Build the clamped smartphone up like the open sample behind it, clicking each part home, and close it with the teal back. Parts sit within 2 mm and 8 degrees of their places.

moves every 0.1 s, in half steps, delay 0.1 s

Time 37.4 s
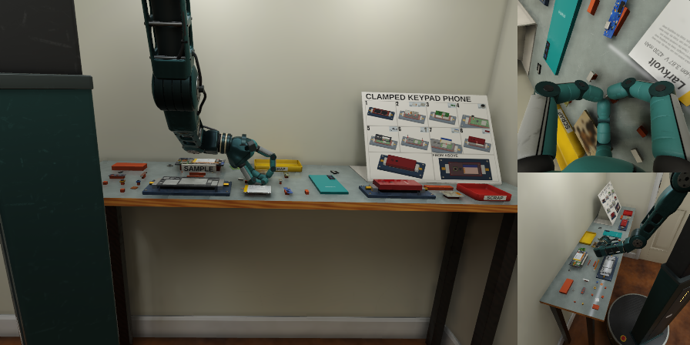C516 R508573481571570502430571498009t500490634i512507636m488507636e456507425

Rt500501500i496498498
R498498501i498499500
R497498499t500498503i503501503m498501503
hold
hold
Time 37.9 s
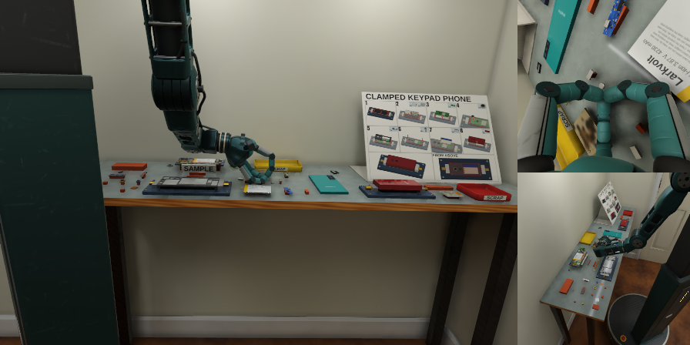C516 R507572481571570502430571498002t500490634i508504634m492505634e456507425

hold
R502498499
R503494501
R504492501
R504494499
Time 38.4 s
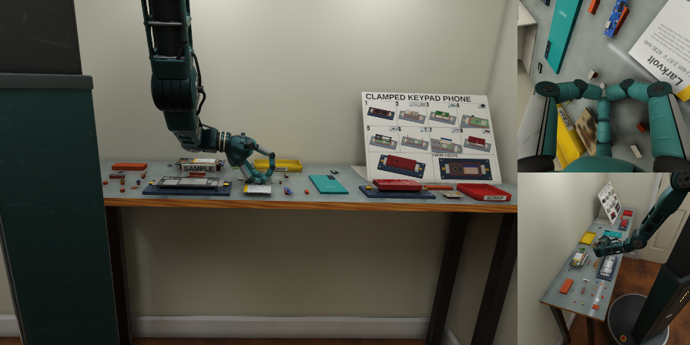C516 R507571481571571502429571499007t500488637i510506636m490506636e456507424

R502496499
hold
hold
hold
R500490500499498503500t500494500i505503501m495503501
R500482500496496508500t500493500i506504501m493504501
